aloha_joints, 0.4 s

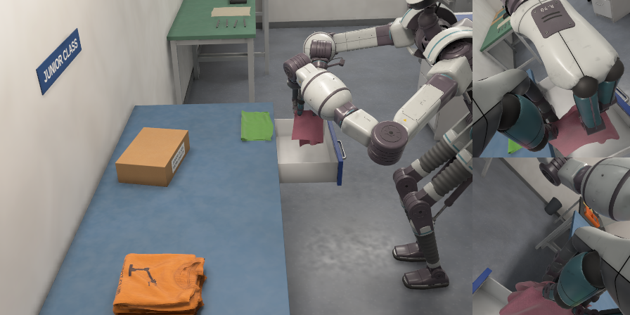R joints 100 32 -69 121 76 -64 -10, 574 117 967, 18 9 -98, -3 100 9, 0, tips 22 46 153, 30 65 155, 5 68 155. L joints 92 46 -52 109 95 -83 -33, 652 117 972, 0 6 -100, -1 100 6, 0, tips 21 -51 151, 29 -68 154, 6 -65 152. Torso joints 393. Base. Camera 835 2038 1892, 4 -86 -51, -100 -2 -4
[1.611, 0.802, -0.912, 1.908, 1.660, -1.453, -0.568, 0.00, 0.021, -0.051, 0.151, 0.029, -0.068, 0.154, 0.006, -0.065, 0.152, 1.741, 0.561, -1.207, 2.115, 1.321, -1.112, -0.176, 0.00, 0.022, 0.046, 0.153, 0.030, 0.065, 0.155, 0.005, 0.068, 0.155, 0.393, 0.000, 0.000, 0.000]

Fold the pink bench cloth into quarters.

[1.664, 0.847, -0.862, 1.916, 1.727, -1.469, -0.507, 0.00, 0.024, -0.070, 0.143, 0.029, -0.053, 0.148, 0.007, -0.061, 0.150, 1.835, 0.491, -1.168, 2.067, 1.432, -1.195, -0.200, 0.00, 0.023, 0.058, 0.149, 0.029, 0.058, 0.152, 0.006, 0.063, 0.153, 0.393, 0.000, 0.000, 0.000]
